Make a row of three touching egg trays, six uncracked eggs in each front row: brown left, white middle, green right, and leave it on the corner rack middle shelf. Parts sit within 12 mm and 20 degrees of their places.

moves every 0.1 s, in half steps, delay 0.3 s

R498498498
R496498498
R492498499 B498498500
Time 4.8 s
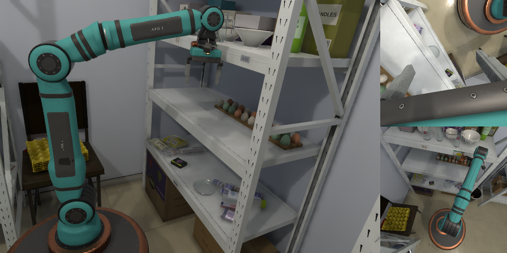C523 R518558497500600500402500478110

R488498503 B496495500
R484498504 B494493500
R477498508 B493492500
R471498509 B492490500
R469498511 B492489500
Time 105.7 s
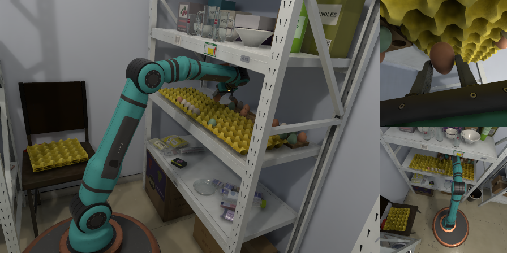C523 R549602617465567565412500452040

R380498535
R380498535498500498500
R382496535498500498500
R382500535
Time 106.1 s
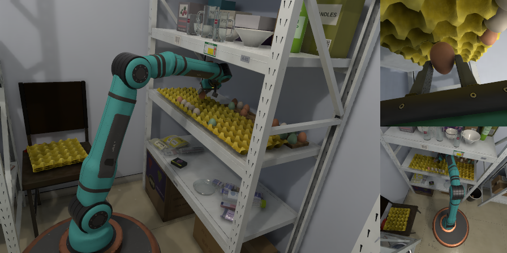C523 R529602623465568564412500453040

R389508532498500498500
R401524529
R434542518
R467558509
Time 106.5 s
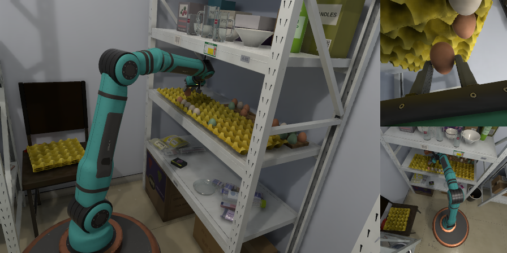C523 R505602631466570563412500453040

R490558501
R498546498
R498524496
hold
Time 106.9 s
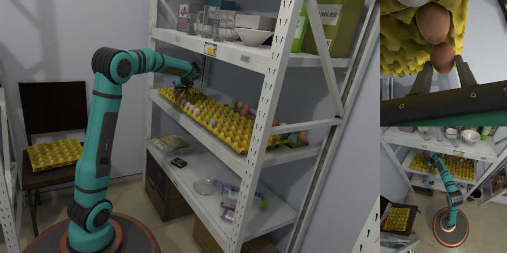C523 R491609635467571563412501453040

hold
R500498498
hold
hold
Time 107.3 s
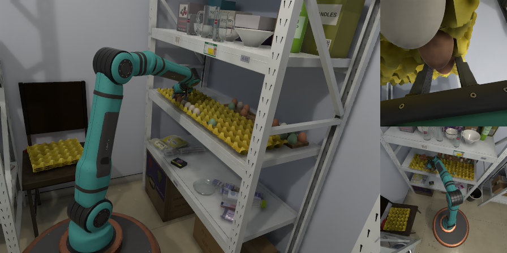C523 R491616635467571563412500453040

R498496498
R498496498500500500513
hold
hold
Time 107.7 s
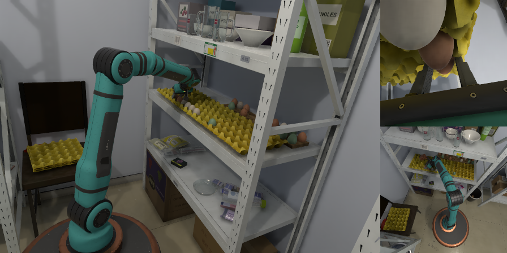C523 R491616635467571563412500453040

hold
R498484498
R498460498
R518444496
R553444493
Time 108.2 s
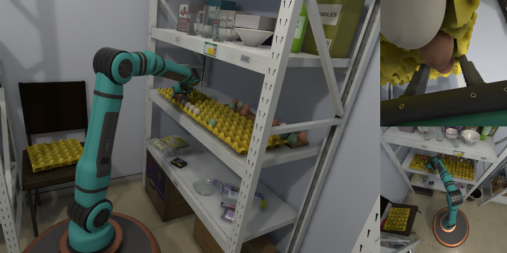C523 R491616635467571563412500453053

R589460488
R614480487
R624490486
R628498486
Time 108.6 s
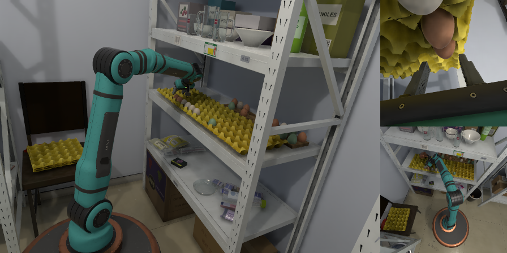C523 R495608635467571563412500453053

R628498486
R628498486
R628498486
R628498486
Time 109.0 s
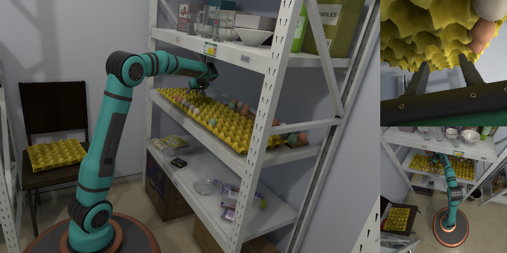C523 R517606633466571562412500453053

R628498484
R628498484
R626498486
R624498486
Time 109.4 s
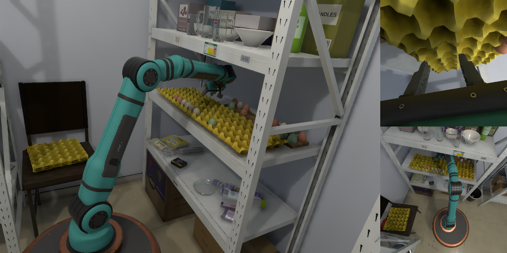C523 R541606631466571562412500453053

R610500486
R587498488
R555496493
R526496496
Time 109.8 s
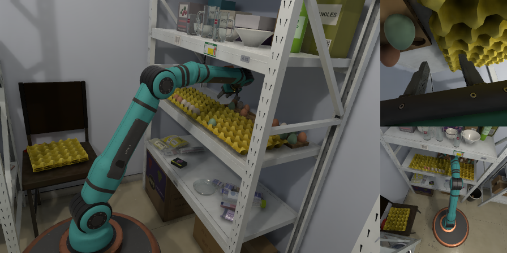C523 R564606629466571562412500453053

hold
hold
hold
R498516498
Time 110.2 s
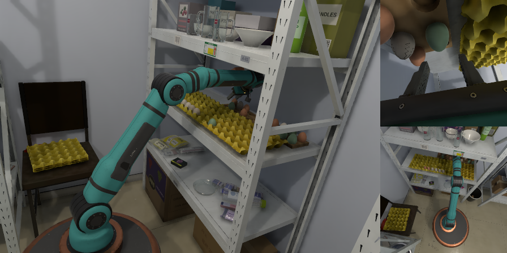C523 R577607627466571562412500453053

R498536498500500500497
R498550498
R498548496
R498530496500500500497
R498514496
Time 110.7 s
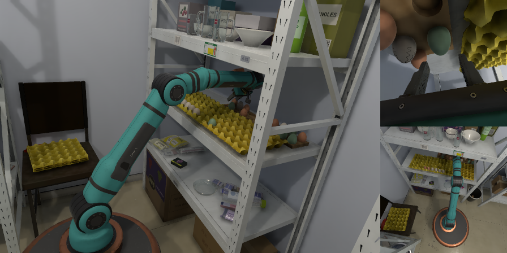C523 R577609627467571563412500453053

R498502498500500500497
hold
R498498498500500500497
hold
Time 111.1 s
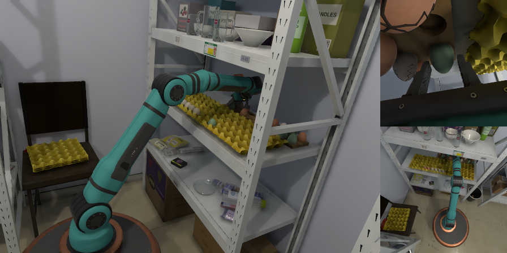C523 R577617627466570563412500453047

R498496498500500500497
hold
R498490498
R498470498
R495444489
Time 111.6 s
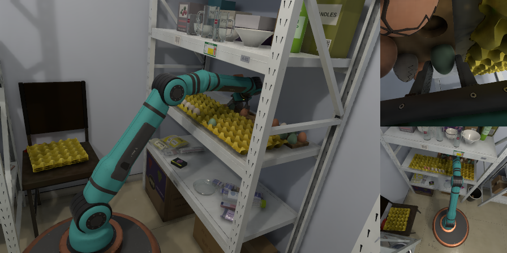C523 R577617627467570563412500453040

R489424471
R479422444
R470448415
R462474392
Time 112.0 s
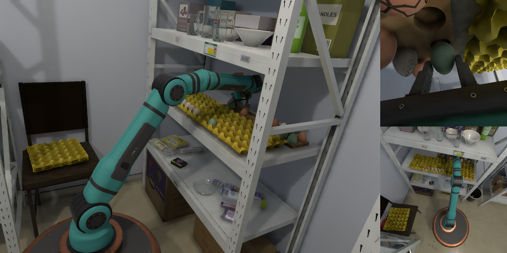C523 R577613627466571562412500453040

R459492382
R459496378
R457498379
R457498379
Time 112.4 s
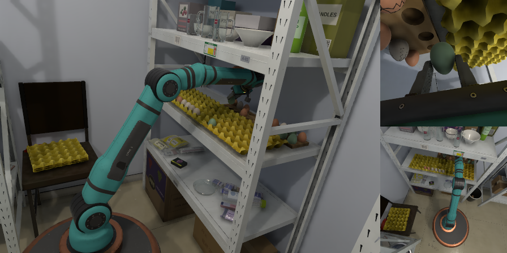C523 R572603614467570563412500453040

R457496379
R459496380
R459496378
R459498378
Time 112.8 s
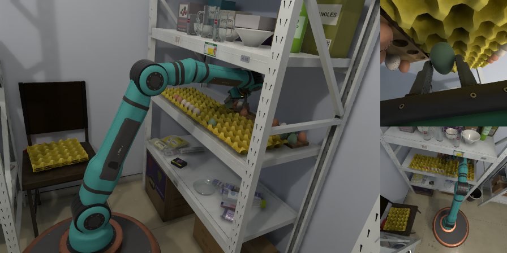C523 R565603592467570563412500453040

R457498379
R457498379
R457496379
R459498380
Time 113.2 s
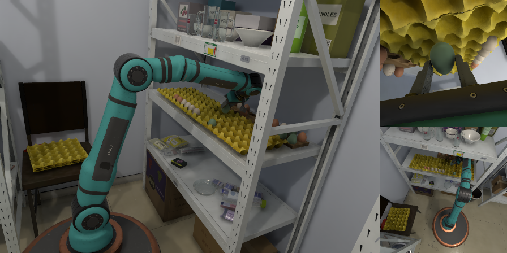C523 R558603570467570563412500453040

R461506386
R465520400
R476542431
R489556465
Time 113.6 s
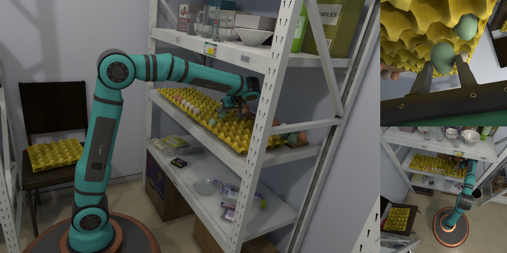C523 R550603548467570563412500453040

R497558488
R498544496
R498522496
hold
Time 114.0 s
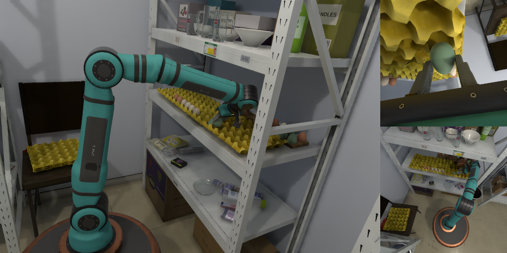C523 R545610535467570563412500453040

hold
hold
R498498498500500500513
hold
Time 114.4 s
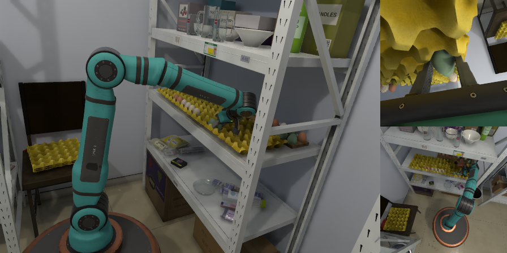C523 R546616534466570563412500453040

hold
hold
R498490498
R498468498
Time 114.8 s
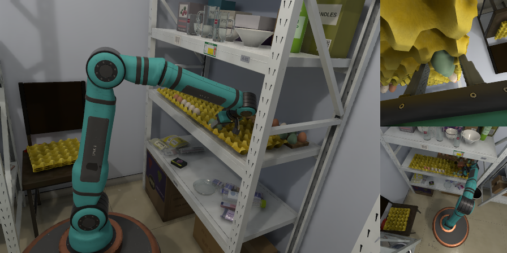C523 R546616534466571562412500453053

R508450503
R537444514
R570454527
R599474539
R610488545
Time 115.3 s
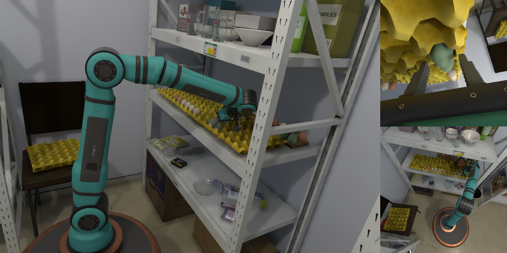C523 R546612534466571562412500453053

R616496547
R616498547
R616500547
R616500545
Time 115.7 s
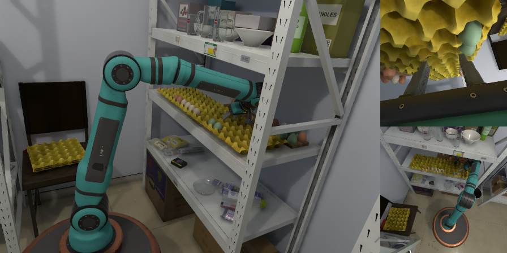C523 R559606540466571562412499453053

R616500545
R616498545
R614498545
R607498542
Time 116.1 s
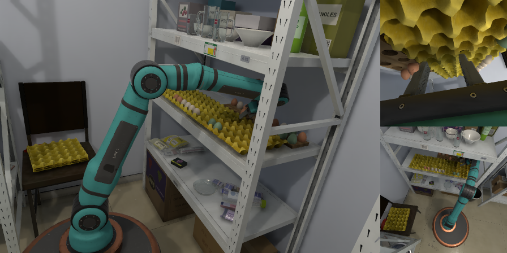C523 R583606550466571562412499452053

R585500534
R558498524
R529496511
hold
